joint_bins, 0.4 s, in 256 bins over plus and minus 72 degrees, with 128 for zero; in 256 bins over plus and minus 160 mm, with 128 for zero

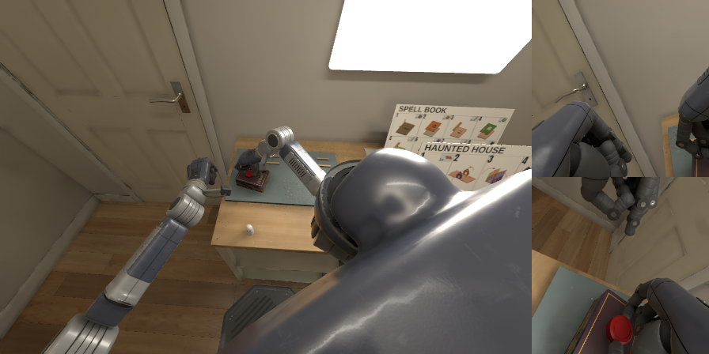R joints 73 37 -65 96 53 -78 -29, 480 -305 55, -1 0 -100, 87 50 -1, 15, tips 18 26 106, 18 67 108, 6 45 63, -10 42 56, -22 41 51. L joints 3 44 -72 82 -10 -36 69, 537 -193 122, 37 -49 -79, -75 34 -57, 0, tips 21 -44 80, 18 -46 124, 6 -43 74, -10 -40 66, -22 -39 60. Torso joints 572. Base. Head -41 52. Camera 90 -51 627, 46 -41 -79, -66 -75 0

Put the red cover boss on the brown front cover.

128 128 128 128 128 129 128 1 128 128 128 128 128 128 128 128 128 128 128 128 128 128 128 128 128 128 128 128 128 128 1 128 128 128 128 128 128 128 128 128 128 128 128 128 128 128 128 128 128 128 128 128
